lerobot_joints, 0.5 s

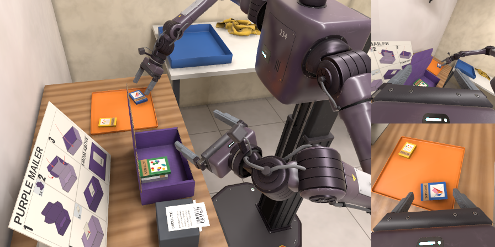R joints 91 85 -123 103 -22 -4 -96, 508 -396 64, 56 19 -80, 33 -94 0, 101. L joints -9 54 37 116 -70 38 -112, 441 261 366, 40 -90 -18, -86 -43 27, 110. Torso joints 814. Base. Camera 606 730 816, -20 -73 -65, -97 24 3
{"right_j1.pos": 90.9, "right_j2.pos": 84.8, "right_j3.pos": -123.3, "right_j4.pos": 103.2, "right_j5.pos": -21.6, "right_j6.pos": -4.0, "right_j7.pos": -96.4, "right_grip.pos": 92, "left_j1.pos": -9.3, "left_j2.pos": 54.2, "left_j3.pos": 36.9, "left_j4.pos": 115.9, "left_j5.pos": -70.5, "left_j6.pos": 37.9, "left_j7.pos": -112.0, "left_grip.pos": 100, "t1.pos": 813.5, "forward.pos": 0.0, "left.pos": 0.0, "turn_left.pos": 0.0}

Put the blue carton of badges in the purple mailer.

{"right_j1.pos": 84.8, "right_j2.pos": 76.9, "right_j3.pos": -124.8, "right_j4.pos": 96.2, "right_j5.pos": -13.6, "right_j6.pos": -3.4, "right_j7.pos": -94.2, "right_grip.pos": 92, "left_j1.pos": -9.5, "left_j2.pos": 54.1, "left_j3.pos": 37.1, "left_j4.pos": 116.0, "left_j5.pos": -70.6, "left_j6.pos": 37.9, "left_j7.pos": -112.0, "left_grip.pos": 100, "t1.pos": 813.6, "forward.pos": 0.1, "left.pos": 0.0, "turn_left.pos": 0.0}
